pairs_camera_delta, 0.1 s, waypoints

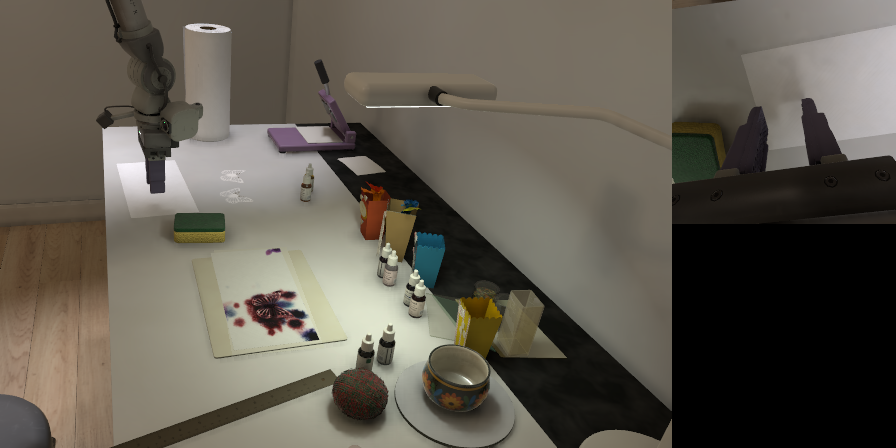R -366 -84 1212, -11 88 47, -40 -47 79, 35. Camera 591, 10 -88 -47

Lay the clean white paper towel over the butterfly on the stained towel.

position x=+7 y=+25 z=+16 rotation rx=+0.2 ry=+0.6 rz=+0.1 grip=+1
